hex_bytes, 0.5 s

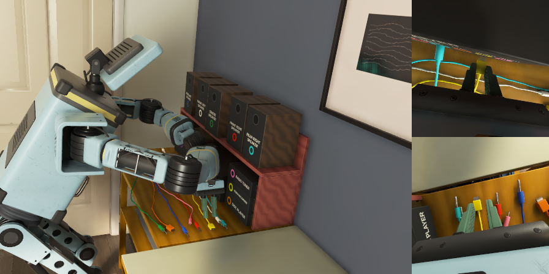R 82 717 1207, 15 93 -34, -92 0 -40, 23. L 74 717 1458, 34 93 14, 39 0 -92, 17. Base. Camera 1537, 3 33 94, 100 -9 0

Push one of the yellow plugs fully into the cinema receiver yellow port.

800800800800800800C9F8ED80085A800800800FFF7FC801800
